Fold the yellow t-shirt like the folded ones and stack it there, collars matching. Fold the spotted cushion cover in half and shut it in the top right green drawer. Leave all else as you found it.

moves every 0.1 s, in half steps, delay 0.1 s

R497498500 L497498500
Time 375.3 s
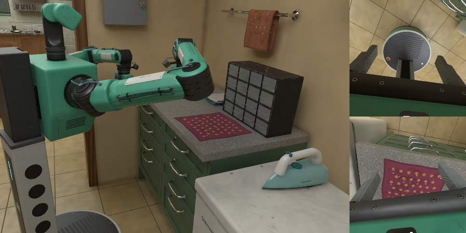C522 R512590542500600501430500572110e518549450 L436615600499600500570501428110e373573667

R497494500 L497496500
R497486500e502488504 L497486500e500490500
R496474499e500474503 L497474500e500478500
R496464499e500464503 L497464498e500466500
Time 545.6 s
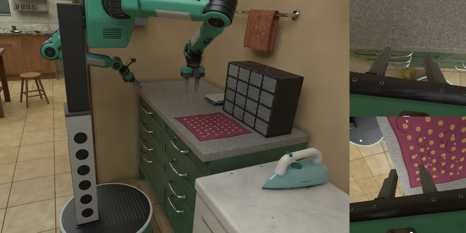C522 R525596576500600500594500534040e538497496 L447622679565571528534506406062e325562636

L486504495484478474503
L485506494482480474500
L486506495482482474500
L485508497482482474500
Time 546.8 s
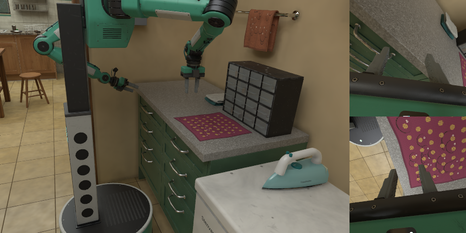C522 R525596576500600500594500534040e538497496 L440627676585539536553444436068e321554628

L490510497477490474503
L491510499477490474500
L494510498477492474500
L494512498477492474500
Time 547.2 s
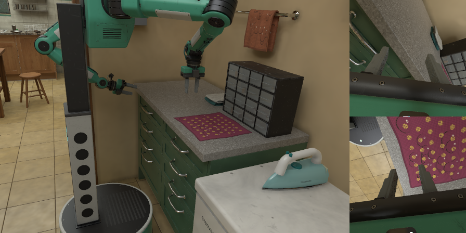C522 R525596576500600500594500534040e538497496 L438629675588528538544424452071e320555636

L496512499476492472500
L497512500476494472500
L499514502476496475500
L500514500474496474500
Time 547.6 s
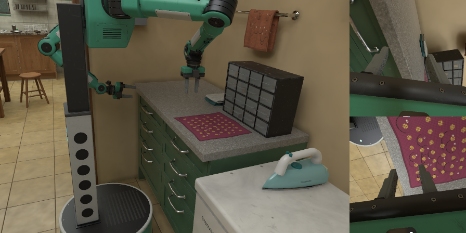C522 R525596576500600500594500534040e538497496 L438631675591516539529410469071e321558644

L500514500474496474500
L502516501474498474500
L505520504476498475500
L508522506480500480500
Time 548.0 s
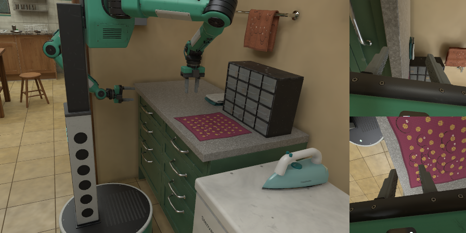C522 R525596576500600500594500534040e538497496 L438635675592506539511401488071e325563652

L509518504485500487500
L505510504493500492500
hold
L498500499500500500500
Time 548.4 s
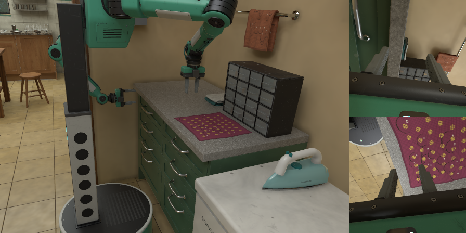C522 R525596576500600500594500534040e538497496 L440639676592500539500400500071e329568656

hold
hold
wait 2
L497502500
hold
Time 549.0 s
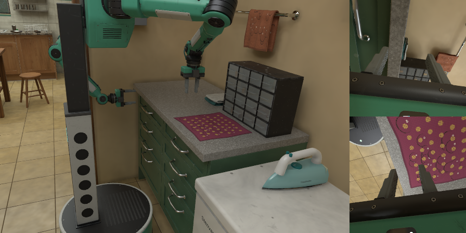C522 R525596576500600500594500534040e538497496 L440639676592500539500400500071e330568656

hold
hold
L499498502500500507500
L498498503499500514500
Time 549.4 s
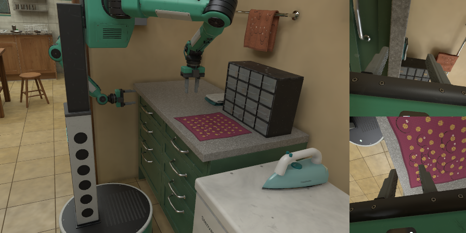C522 R525596576500600500594500534040e538497496 L440639676592501539501400500071e330568656

L494500505500500524500
L491504506504500532500
L491504506504502535500
L491504506504504535500
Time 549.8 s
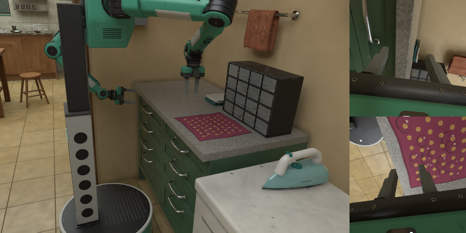C522 R525596576500600500594500534040e538497496 L439640677590519539521402498071e325564652

L491504506504506535500
L491504506504506535500
L490504503507508535500
L490506503505510534500
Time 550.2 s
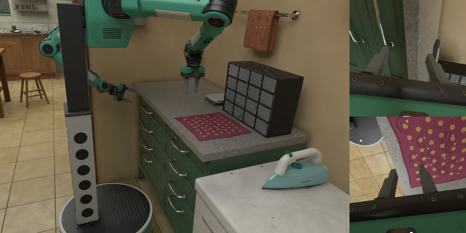C522 R525596576500600500594500534040e538497496 L438641679584541536546411493071e322559643

L492506501505510534500
L492506501505510534500
L490506500505512534500
L491506499504514532500
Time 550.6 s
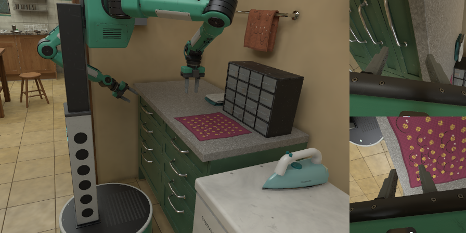C522 R525596576500600500594500534040e538497496 L436642679574559532566426485071e325559628

L493506500504514532500
L493508500504514532500
L492508497502516531500
L492508497502518531500
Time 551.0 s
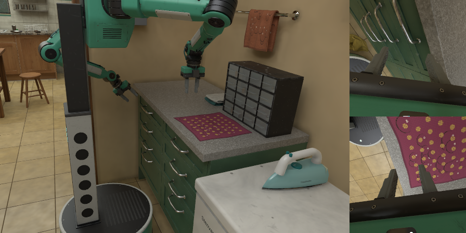C522 R525596576500600500594500534040e538497496 L435644679561575526579445475071e332561618

L491508499502520531500
L491508499500520530500
L493508500502520528500
L491510499500522527500
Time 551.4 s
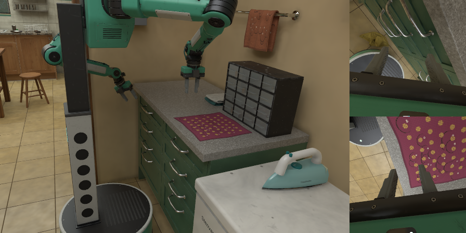C522 R525596576500600500594500534040e538497496 L434646678545587519585464462071e336565619

L492510497500522527500
L492510497497522528500
L491510499497524528500
L490510497497526525500
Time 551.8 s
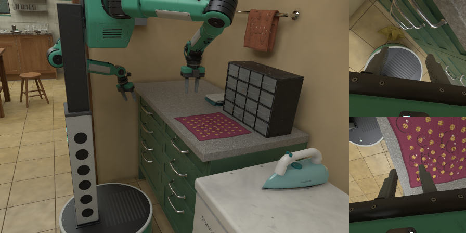C522 R525596576500600500594500534040e538497496 L432648677529595512583481447071e338570626

L490510497497526525500
L491510496494524525500
L492510497492526524500
L492510497494526522500
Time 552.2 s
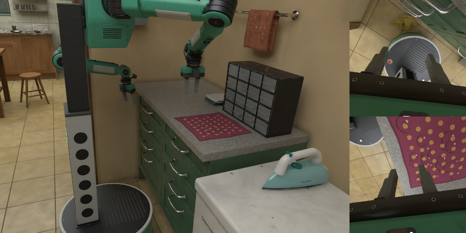C522 R525596576500600500594500534040e538497496 L430650677512599505574495432071e340575636

L490510497492526521500
L490510497489526522500
L493508500491520519500
L494506498493514512500
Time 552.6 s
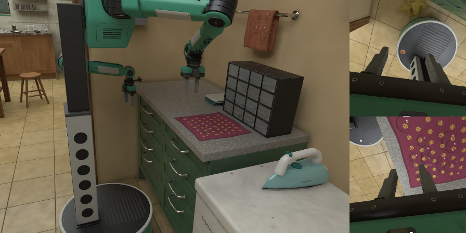C522 R525596576500600500594500534040e538497496 L429653676496600498559501419071e344579647

L496502499496508505500
L498500499
L498500499500500500500
hold
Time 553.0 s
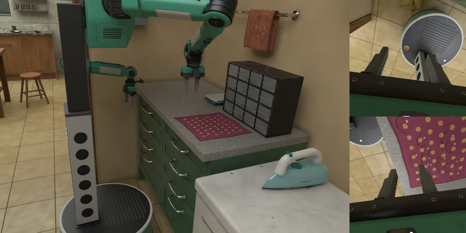C522 R525596576500600500594500534040e538497496 L428653676492600497555501416071e345580651

hold
B493497500
B482491500
B469485500
B459479500
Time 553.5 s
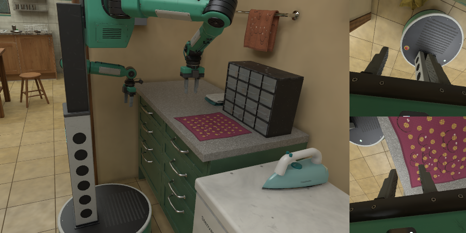C522 R524596575500600499594501534040e536497493 L427654674492600496555501417071e343580648

B452476500
B447473501
B445473501
B447474500
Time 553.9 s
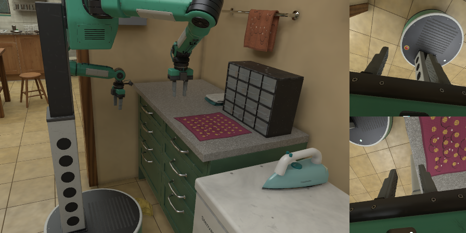C522 R508596556500600500594500534040e521497475 L411653656492600497555502417071e328580631

B453477500
B462481500
B472486500
B484492500
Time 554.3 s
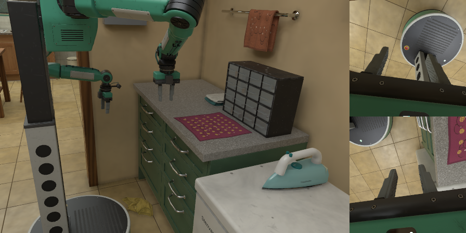C522 R493596538500600500594500534040e507497458 L396653638492600497555502417071e314580613

hold
hold
hold
hold
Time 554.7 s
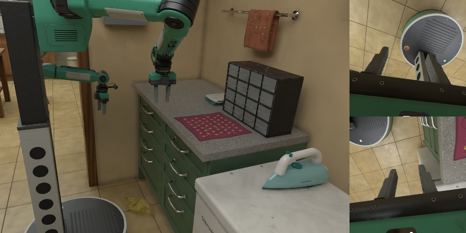C522 R491596536500600500594500534040e504497455 L393653635492600497555502417071e311580610

hold
hold
hold
hold
